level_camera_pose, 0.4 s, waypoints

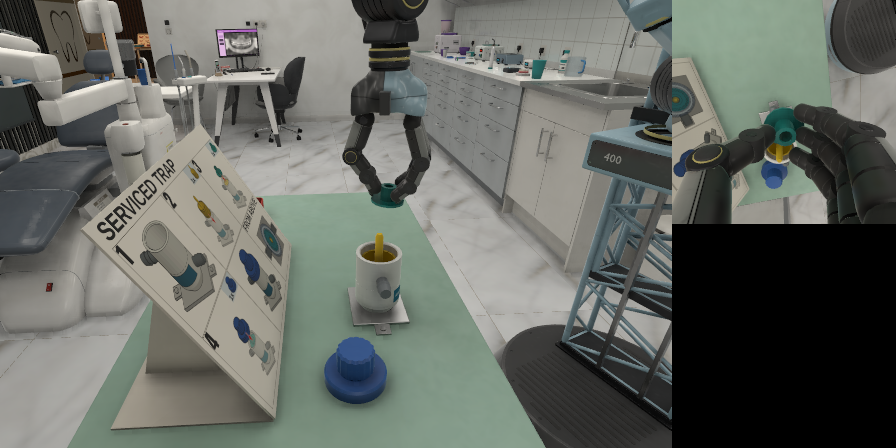R 82 235 621, 3 100 -2, 98 -3 -21, 21, tips 0 -22 175, 30 19 177, 0 23 179, -30 18 177. Camera 1245, 0 45 89, 100 1 0
R521559405503600498598497479021t500500500i500500500m500500500r500500500

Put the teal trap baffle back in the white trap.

R516561386504600499598496479007t500505498m500490497r500501500
